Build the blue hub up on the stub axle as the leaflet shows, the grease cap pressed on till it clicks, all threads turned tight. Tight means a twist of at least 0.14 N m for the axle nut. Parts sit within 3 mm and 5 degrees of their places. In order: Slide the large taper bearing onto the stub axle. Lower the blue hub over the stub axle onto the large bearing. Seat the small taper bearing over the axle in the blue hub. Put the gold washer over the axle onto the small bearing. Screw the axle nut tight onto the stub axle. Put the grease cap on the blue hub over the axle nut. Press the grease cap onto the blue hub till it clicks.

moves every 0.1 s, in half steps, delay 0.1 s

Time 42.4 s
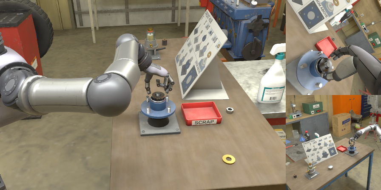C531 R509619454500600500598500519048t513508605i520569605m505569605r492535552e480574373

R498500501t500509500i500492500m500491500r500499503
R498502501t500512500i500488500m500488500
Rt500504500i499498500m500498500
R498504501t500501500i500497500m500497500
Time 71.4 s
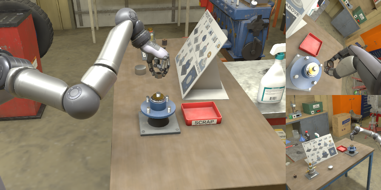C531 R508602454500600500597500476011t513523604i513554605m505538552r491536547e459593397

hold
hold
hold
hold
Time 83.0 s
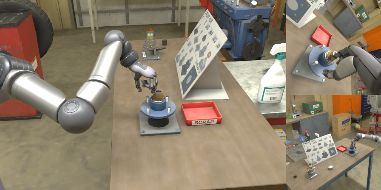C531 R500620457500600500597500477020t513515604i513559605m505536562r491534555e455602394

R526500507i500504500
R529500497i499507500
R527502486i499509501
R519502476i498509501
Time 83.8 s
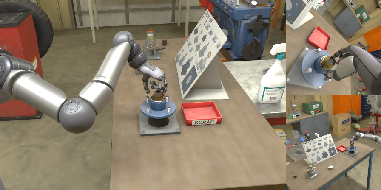C531 R506620453500600500597500477025t513516604i512570606m505536562r491534555e454603393

R469498494i499496499
R468498506i500495500
R472498516i501493500
R476498525i502491500
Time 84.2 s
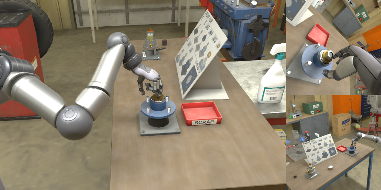C531 R502620452500600500597500476026t513515604i511571605m505536562r491534555e453605392

R488498533i502490500
R501500538i502491500
R507502536i502496500
R501502530i502500500
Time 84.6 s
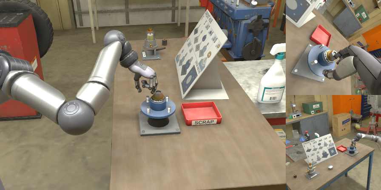C531 R499620457500600500597500476020t513515604i512559605m505536562r491534555e454603394

R506500523i500503500
R519498520i499504500
R537498511i499504500
R547500495
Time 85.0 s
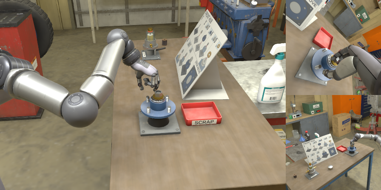C531 R502620461500600500597500477021t513516604i513562605m505536562r491534555e457598396

R542500476
R528498459
R512498459
R504498473
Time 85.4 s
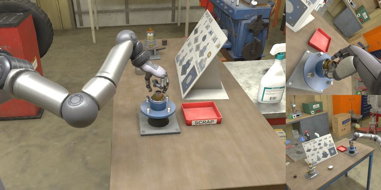C531 R508621456499600500597501477022t513516604i513564605m505536562r491534555e456599396

hold
hold
hold
hold
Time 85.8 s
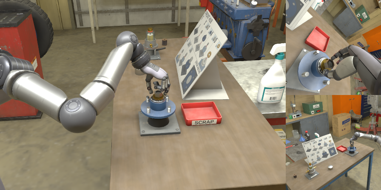C531 R509621454500600500597500477022t513516604i513564605m505536562r491534555e455601394

R483498496
R471498490
R464498488
R465498490
R469498497i500497500
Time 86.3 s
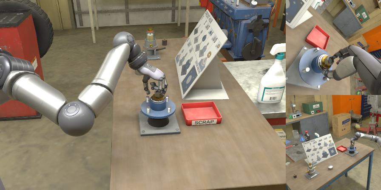C531 R506621453500600500597500477023t513516604i512566605m505536562r491534555e454604393

R470500501
R475498498i501493500
R484498490
R510498487i502493500e494500492
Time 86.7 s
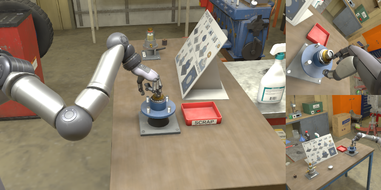C531 R501621452500600500597500476024t513516604i511567605m505536562r491534555e452606392

R536500493e503488500
R549498512i500501500e516468510
R547498529
R530498530499500498500i499503500
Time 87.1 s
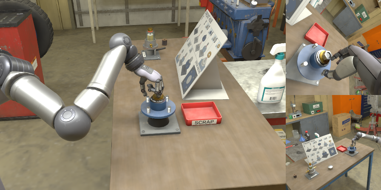C531 R505621450500600500597500477021t513516604i513561605m505536562r491534555e452605392

hold
hold
hold
hold
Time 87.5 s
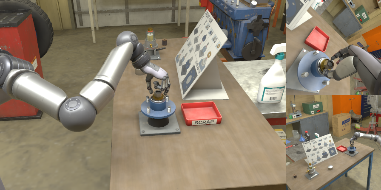C531 R509620454500600500597500477022t513516604i512564605m505536562r491534555e455600394

hold
R485500497
R471500493
R463500489
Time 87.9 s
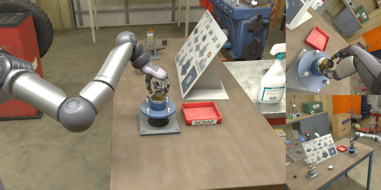C531 R508621454500600500597500477022t513516604i512564605m505537562r491534555e455601394

R467498491
R471500496
R472498500i501495500
R473498496i501493500
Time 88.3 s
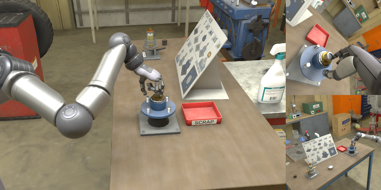C531 R503621452500600500597500476024t513516604i512569605m505536562r491534555e453604392

R484498490i502492500
R508498488i502492499
R535500492
R549500512i500501500
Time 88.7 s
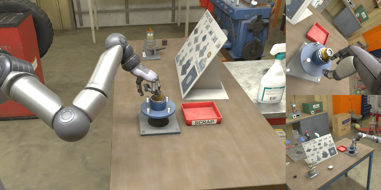C531 R502621450500600500597500477020t513516604i513561605m505536562r491534555e451606391

R547500529
R530498530i499503501
Ri499502500
hold
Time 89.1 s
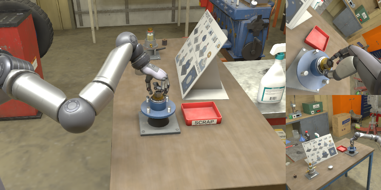C531 R509621454500600500597500477021t513516604i513563606m505536562r491534555e455601394

hold
hold
hold
R497498503500468500500t500502500i500498500
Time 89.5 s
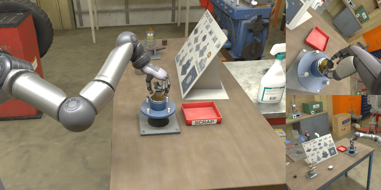C531 R509621454500600500597500477022t513516604i512564605m505537562r491534555e455600394

R497498503500438500500t500506499i501493499m500500499r500500499
R498498501500414500500t500501500i500498500m500500501r501500500
R500498500502408499500t500505500i500495500m500500499r500500499
R500498500502406499500t500499500i500499500m500500501r500500501
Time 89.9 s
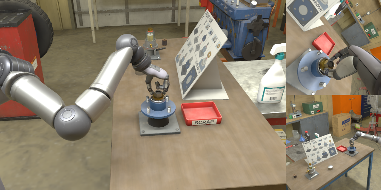C531 R509621454500600500599500510017t513519604i513560605m505536562r492534555e452605391

R498498501502410499500t501504500i501494499m500500499r500500499
R498498501502436499500t500498500i500502500m500500501r500500501
R498498501500464500500t500498501
hold
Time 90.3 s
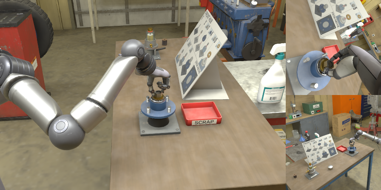C531 R509621454500600501584500554015t513520604i513558605m506536562r492534555e448610389

hold
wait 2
R498498501499504498500t500506500i500496500
R498498501499508498500
R498498501500510500500t500506500i500496500
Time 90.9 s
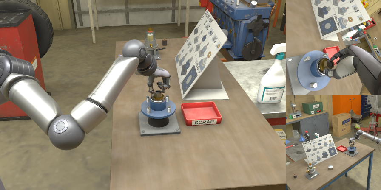C531 R509621454500600500583500556017t513519605i513560605m505536562r492534556e448611389

R498500501500514500500t500505500i500496500
R498500501500520500500t500500499i500496500
R498500501500530500500t501507498i501494499
R498500501500538500500t502518494i502484495m500500498r500500498
